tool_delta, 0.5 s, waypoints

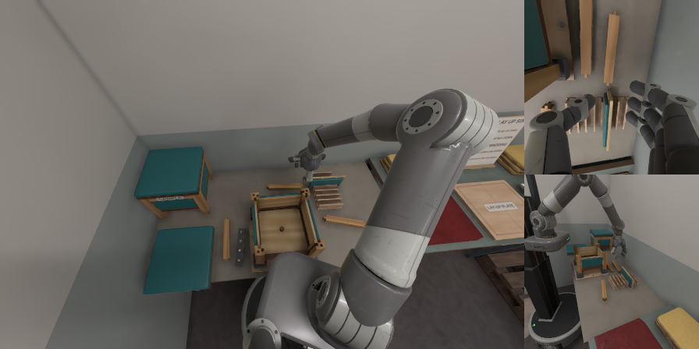R 217 762 563, -2 99 17, -8 -17 98, 55, tips 0 -40 176, 30 38 178, 0 38 178, -30 38 178. Base. Head 19 55. Camera 962, 0 82 58, 100 0 0

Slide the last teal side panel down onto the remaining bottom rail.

R341502552499499501501t500500500i500500500m500500500r500500500 B500500500
